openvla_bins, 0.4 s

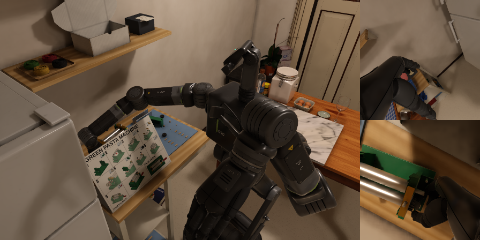R -463 153 1451, -43 -3 90, 49 83 26, 13, tips 15 28 124, 15 67 126, 7 44 69, -10 41 60, -21 39 55. L 64 192 518, 2 79 61, 77 -40 49, 96, tips 15 12 123, 21 -106 124, 4 -106 125, -13 -107 122, -28 -104 102. Base. Camera 1090, -2 -79 -61

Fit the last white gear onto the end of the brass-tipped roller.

129 119 107 127 128 128 35 128 128 128 128 128 128 128 127 130 128 128 131 128 128 129 128 128 128 128 128 128 255 128 128 128 128 128 128 128 128 128 128 128 128 128 128 128 128 128 128
